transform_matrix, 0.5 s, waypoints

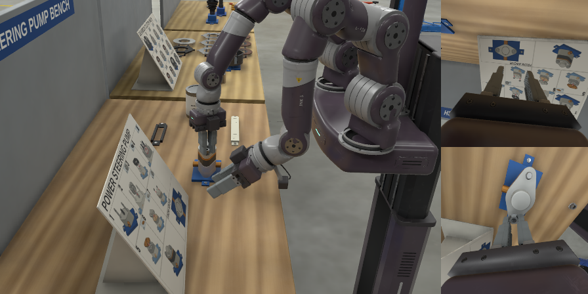R 448 -17 106, 0 0 -100, -88 -47 0, 17. L 413 247 148, 75 -13 -65, 17 99 0, 45. Base. Camera 394 1160 729, 1 -89 -46, -100 -3 2
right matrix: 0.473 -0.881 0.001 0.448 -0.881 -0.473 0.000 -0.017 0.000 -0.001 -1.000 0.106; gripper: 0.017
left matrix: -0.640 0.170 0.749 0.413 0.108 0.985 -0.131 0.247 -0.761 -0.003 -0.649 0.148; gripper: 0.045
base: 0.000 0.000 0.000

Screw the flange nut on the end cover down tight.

right matrix: -0.573 -0.819 0.009 0.456 -0.819 0.574 0.004 -0.017 -0.008 -0.005 -1.000 0.106; gripper: 0.000
